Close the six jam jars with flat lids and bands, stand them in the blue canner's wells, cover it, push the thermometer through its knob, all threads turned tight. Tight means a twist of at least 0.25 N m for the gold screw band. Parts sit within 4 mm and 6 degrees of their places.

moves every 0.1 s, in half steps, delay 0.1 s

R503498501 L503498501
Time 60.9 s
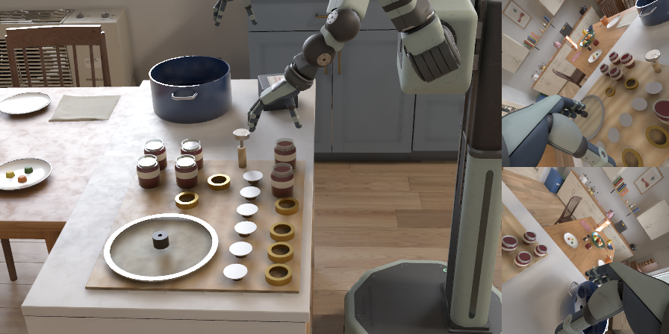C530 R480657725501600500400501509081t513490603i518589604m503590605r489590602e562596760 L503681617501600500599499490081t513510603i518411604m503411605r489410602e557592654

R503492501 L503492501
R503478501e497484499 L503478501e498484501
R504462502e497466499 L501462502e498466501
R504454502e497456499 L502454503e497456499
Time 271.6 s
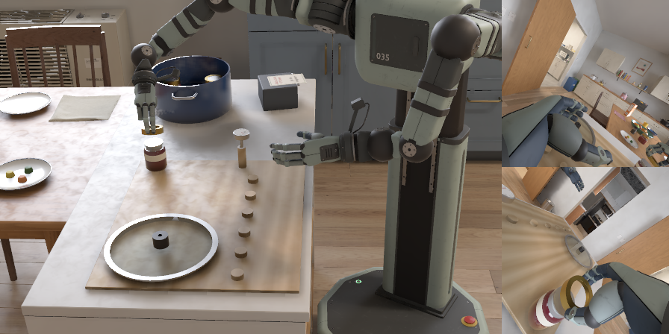C530 R422715689502597476507475403050t512510604i520573605m505572605r492536547e472640731 L510684601429514569570500572071t513502604i518419605m503419605r489418602e591624586

R503534501
R503530505501500497500
R503512501
R504502495
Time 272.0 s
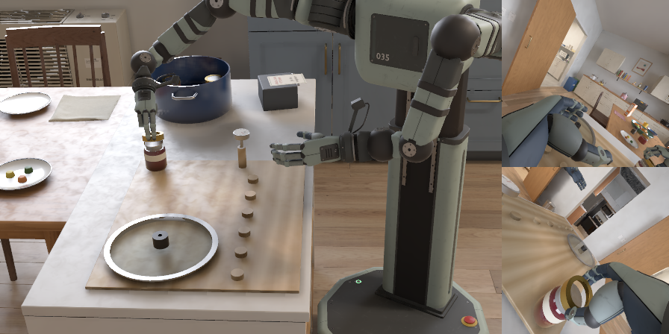C530 R421721689504597475507475403050t512510604i520573605m505572605r492536547e473645732 L509684602429514569570500572071t513502604i518419605m503419605r489418602e591624586

R507500488501500502500
R507500486513500501500
R507500488525500503500
R503500491533500503500
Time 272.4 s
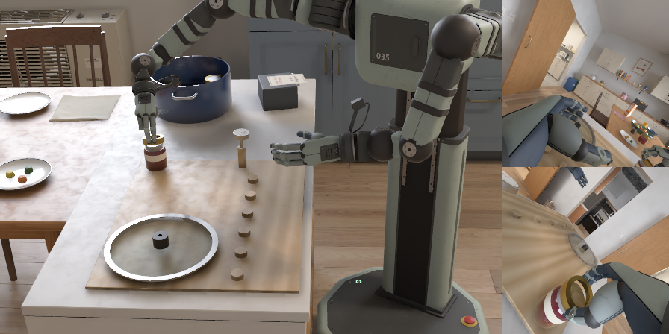C530 R422722687503598481507481402050t512510604i520573605m505572605r492536547e471641726 L510684602429514569570500572071t513502604i518419605m503419605r489418602e591624586

R504500495531500504500
R503502501519500504500
R503502505508500502500
hold
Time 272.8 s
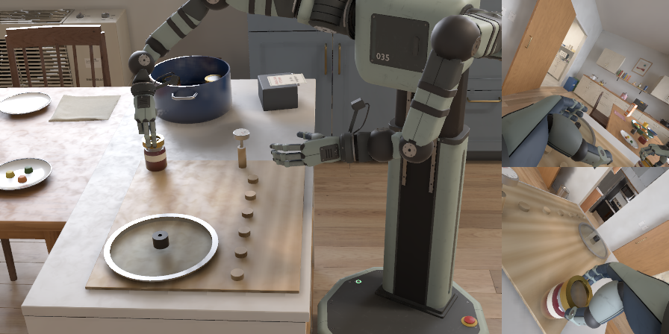C530 R422723687501600499507499400050t512510604i520573605m505572605r492536547e470634718 L510684601429514569570500572071t513502604i518419605m503419605r489418602e591624586

hold
hold
hold
R504504500
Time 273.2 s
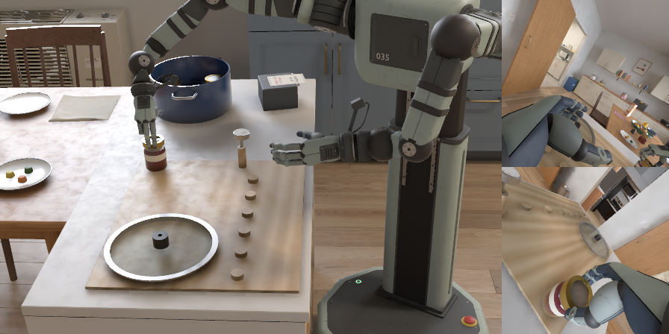C530 R422723688501600500507499400050t512510604i520573605m505572605r492536547e470635718 L509684602429514569570500572071t513502604i518419605m503419605r489418602e591624586

R504508502500504500500
R504508502500522500500
R504506502500544500500
R504506502500576500500
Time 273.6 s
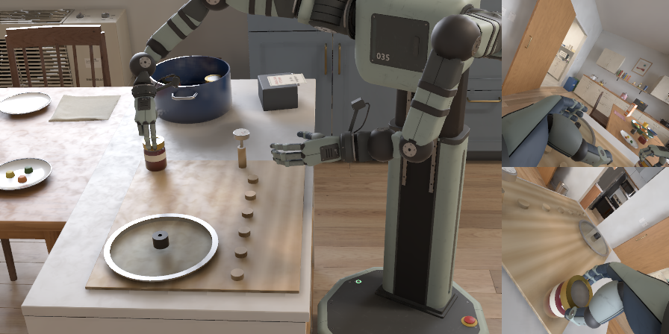C530 R422724687501600499497499400050t512510604i520573605m505572605r492536547e470632718 L510684601429514569570500572071t513502604i518419605m503419605r489418602e591624586

R503506505500602500500
R504504507500614500500
R504504507500612500500
R504504507501592502500 L501498502
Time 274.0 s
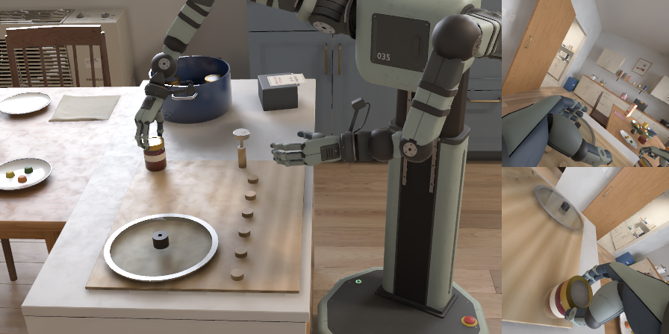C530 R422725687501600498432499426050t511510604i520572605m505572605r492536547e473618714 L510684601429514569570500572071t513502604i518419605m503419605r489418602e590624586

R506502506501564502500
R503490505500536500500e507484493
R506476501
R511452491500492500500
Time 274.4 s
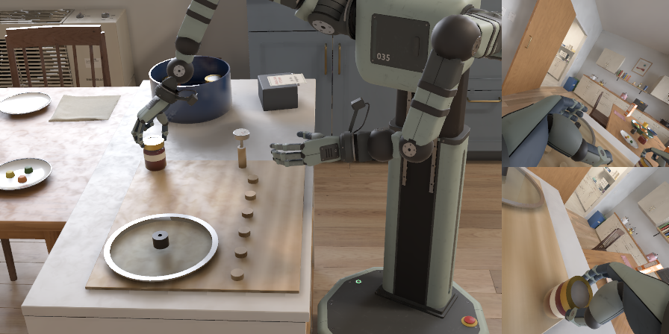C530 R422724688500600498409499458050t511510604i520572605m505572605r492536547e475613712 L509684601429514569570500572071t513502604i518419605m503419605r489418602e590624587

R524434478501474502500
R545434452501448502500
R563446428500424500500t506540487m500479495r500501500
R572456413500406500500
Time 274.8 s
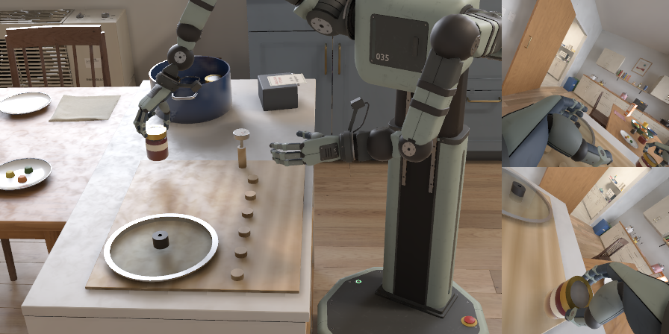C530 R428712681500600499423499436050t511510604i520572605m505572605r492536547e481604710 L510684602429514569570500572071t513502604i518419605m503419605r489418602e591624587

R577462405500396500500
R581464400500390500500
R584464401501390497500
R587464399501388497500
